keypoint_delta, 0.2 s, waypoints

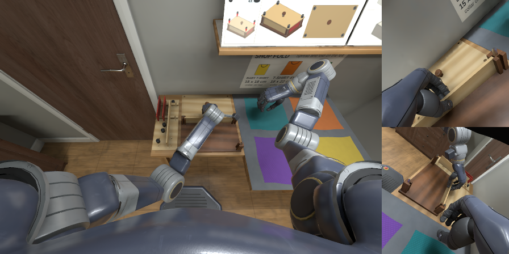R 372 553 420, -1 100 -1, -100 -1 1, 15, tips 15 32 124, 21 62 125, 3 62 125, -13 62 122, -27 64 109. L 114 655 435, -1 100 5, -11 5 -99, 4, tips 14 -38 125, 20 -57 126, 3 -56 125, -13 -54 122, -28 -53 109. Base. Head 0 60. Camera 725, 0 87 50, 100 0 0

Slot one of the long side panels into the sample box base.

R500500500t500501500i500500500m500500500r500500500l499500500 L499501500500501483504499517t500509500i501492500m500492500r500489499l500490500 B500500500 E500500
